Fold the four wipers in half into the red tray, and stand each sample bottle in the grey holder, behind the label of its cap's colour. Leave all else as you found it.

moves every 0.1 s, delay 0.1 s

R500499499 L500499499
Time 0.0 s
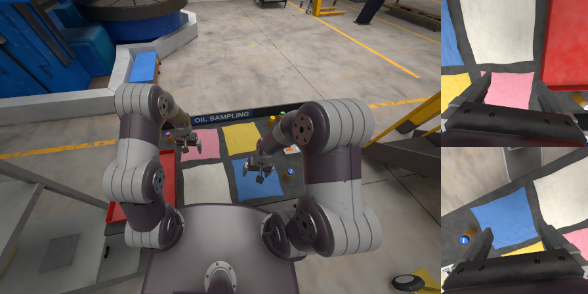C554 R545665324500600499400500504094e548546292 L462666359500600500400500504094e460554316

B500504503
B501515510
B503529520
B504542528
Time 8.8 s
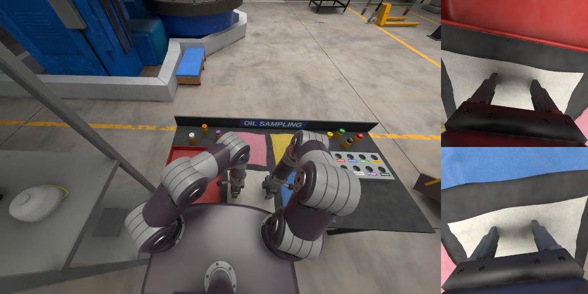C554 R570717320500600500495500400070e568590313 L523717323500600500505500600070e511592312

L500501499
R499501499 L500501499
L499501499
R499501499 L499501499
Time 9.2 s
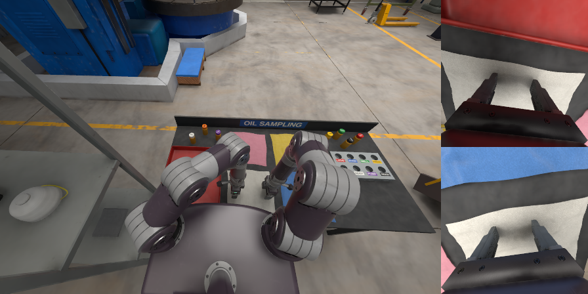C554 R570718320500600500495500400070e568591314 L523718323500600500505500600070e511593312

L499501500
R499501500
R499499499 L499499499
R500498499
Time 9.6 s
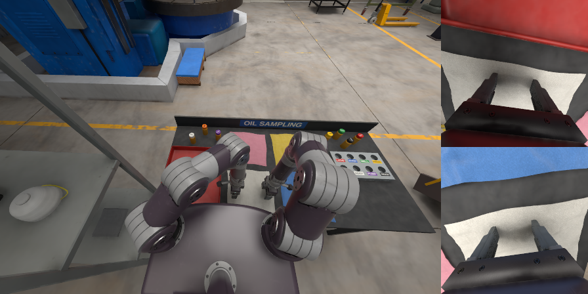C554 R570718320500600500495500400070e568592314 L523718323500600500505500600070e511593312

hold
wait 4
R499500500 L500500500
R499501500 L500501500
R499501499 L500502500
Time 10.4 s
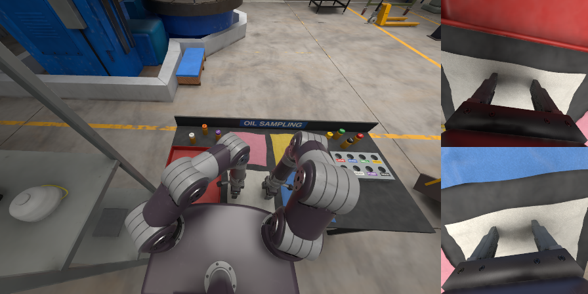C554 R571719320500600500495500400070e568592314 L523718323500600500505500600070e511593312

R499502499
hold
hold
hold
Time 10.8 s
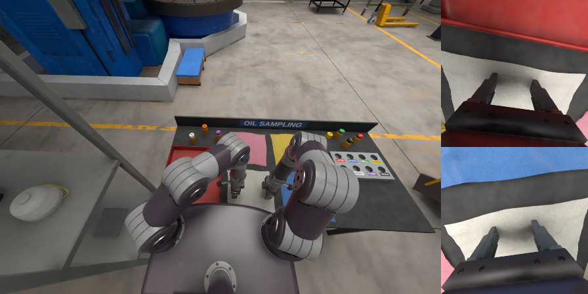C554 R571719321500600500495500400070e568592314 L523718323500600500505500600070e511594312

R499501499 L499501499
hold
hold
hold
R499502499e502502504 L500502500
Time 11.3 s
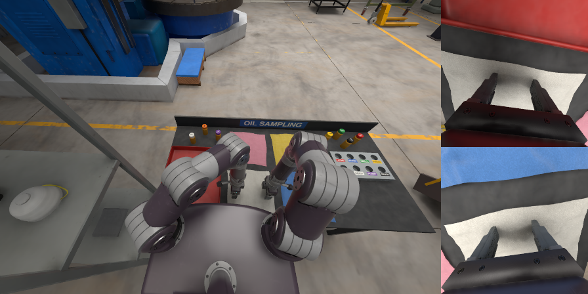C554 R571719320500600500495500400070e568592314 L523718323500600500505500600070e511593312

L500503500
hold
hold
hold
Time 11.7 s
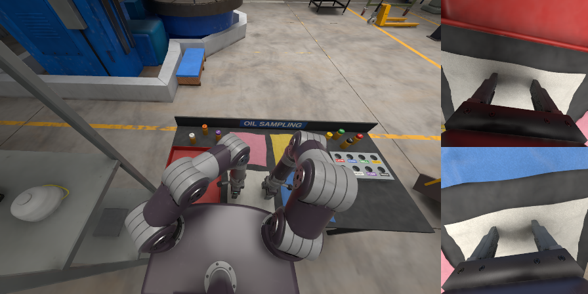C554 R571719321500600500495500400070e569593315 L523719323500600500505500600070e512594312

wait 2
R499502499500500500491 L500502499499500500491
hold
R499501499501500500491
L499502498500501500491
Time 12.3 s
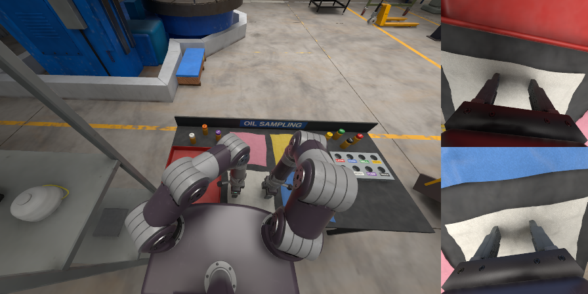C554 R571719320500600500495500400057e569592315 L523719323500600500505500600061e511594312

R500501500500501500491
L498501498499500500491
R499502500501500500491 L498501499
R500501500 L499502499500500500491
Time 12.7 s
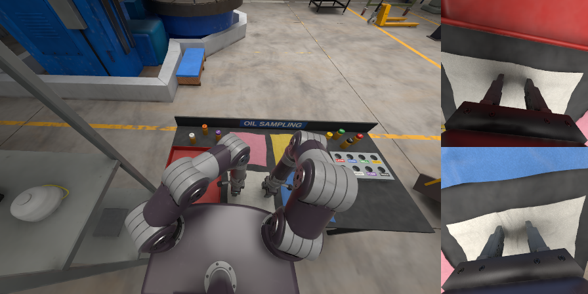C554 R571719320500600500494500400038e569592315 L523719323500600500505500600044e511594312

R499501499500500500491
L498502498500500500491
R500501500500500500491
L498502499499500500491
